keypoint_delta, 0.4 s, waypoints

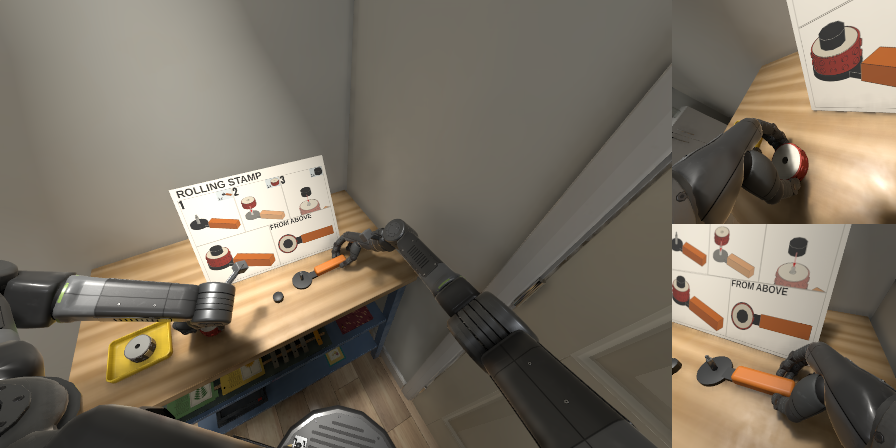R 13 642 472, -50 83 -27, -47 0 88, 22, tips 15 29 124, 23 66 125, 6 66 125, -11 43 56, -22 42 50. L -320 634 269, 0 100 0, 95 0 -33, 49, tips 15 -17 124, 24 -80 125, 6 -80 125, -10 -40 63, -21 -39 57. Base. Camera 660, 0 71 70, 100 0 0

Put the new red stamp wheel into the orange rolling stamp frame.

R501500500492500513506500487t505532487i498483495m500485494r500499500l500500500 L510460501486500503514500493t501482497i499512498m500512498r500500496l501500497 B500500500
